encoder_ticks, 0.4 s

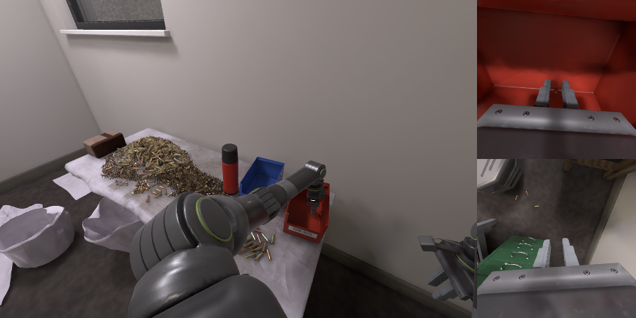R joints 59 -18 54 -3 -110 -110, 614 40 168, 0 0 -100, 69 72 0, 22. L joints 40 31 47 37 -85 119, 635 426 36, 13 -16 -98, 76 65 0, 20. Torso joints 513. Camera 96 82 692, 36 73 -57, 89 -45 0
2723,1846,2664,2013,793,794,22,2503,2400,2585,2468,1076,3400,20,513

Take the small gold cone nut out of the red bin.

2721,1846,2667,2012,792,793,22,2537,2370,2513,2441,1117,3389,20,513
